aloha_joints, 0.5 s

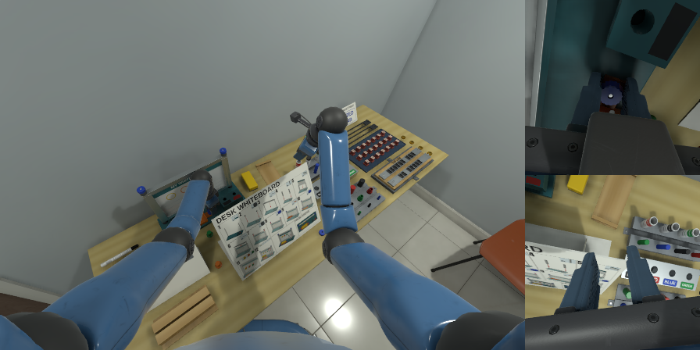R joints -4 33 97 10 -106 128, 659 -136 349, 38 20 -90, 82 -52 23, 33. L joints 1 33 42 0 -75 -45, 606 227 38, 0 1 -100, -70 -72 0, 27. Torso joints 749. Base. Head 0 52. Camera 106 0 918, 62 0 -78, 0 -100 0
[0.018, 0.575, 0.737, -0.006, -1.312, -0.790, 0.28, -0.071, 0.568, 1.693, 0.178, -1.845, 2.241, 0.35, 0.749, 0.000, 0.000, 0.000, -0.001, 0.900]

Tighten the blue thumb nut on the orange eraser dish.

[0.016, 0.552, 0.778, -0.004, -1.331, -1.629, 0.44, -0.071, 0.568, 1.692, 0.178, -1.844, 2.241, 0.35, 0.749, 0.000, 0.000, 0.000, 0.000, 0.902]
